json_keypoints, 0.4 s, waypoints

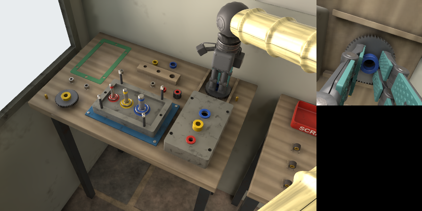R 784 -358 33, -1 -1 -100, 96 -27 -1, 24. Camera 116 -295 707, 62 12 -77, 20 -98 0
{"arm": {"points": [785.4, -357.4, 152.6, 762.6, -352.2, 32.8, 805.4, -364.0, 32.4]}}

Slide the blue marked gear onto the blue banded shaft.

{"arm": {"points": [785.0, -356.2, 172.9, 774.0, -354.2, 53.0, 793.4, -359.6, 52.8]}}
